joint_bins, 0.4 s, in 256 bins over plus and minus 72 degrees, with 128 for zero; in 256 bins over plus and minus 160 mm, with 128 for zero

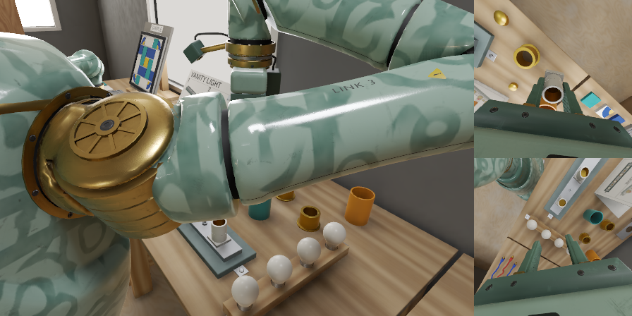R joints 127 67 -88 137 -106 125 -80, 318 -256 1091, 1 0 -100, 94 33 1, 48. L joints 81 45 -69 71 111 -112 57, 588 353 893, 1 0 -100, 6 100 0, 34. Torso joints 286. Base. Camera -101 -407 1298, 82 33 -48, 38 -92 2

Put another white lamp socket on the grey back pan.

128 128 128 128 128 128 128 112 142 124 120 155 147 113 156 54 128 128 128 128
